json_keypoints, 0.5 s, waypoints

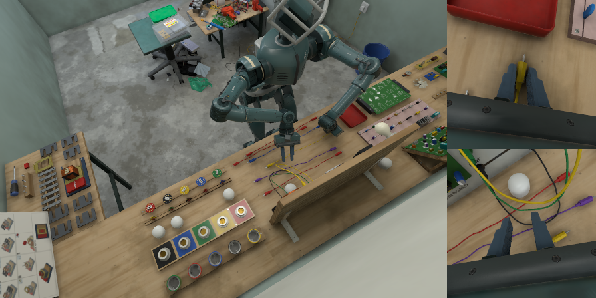R 476 -253 123, 60 -23 -76, -36 -93 0, 30. L 428 132 16, 1 64 -77, 100 -1 0, 18. Base. Camera 803 -690 1145, -45 17 -88, 47 88 -8
{"right": {"points": [404.0, -225.8, 214.6, 485.4, -230.2, 123.1, 467.4, -276.7, 122.9]}, "left": {"points": [427.4, 54.8, 107.6, 447.0, 131.7, 15.6, 409.5, 132.1, 15.6]}, "base": [0.0, 0.0, 0.000]}

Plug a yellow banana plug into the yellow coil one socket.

{"right": {"points": [404.5, -220.9, 213.6, 485.8, -227.8, 122.1, 466.3, -273.8, 121.9]}, "left": {"points": [426.2, 57.3, 121.6, 439.1, 134.0, 29.6, 419.2, 134.7, 29.6]}, "base": [-0.1, -0.2, 0.000]}
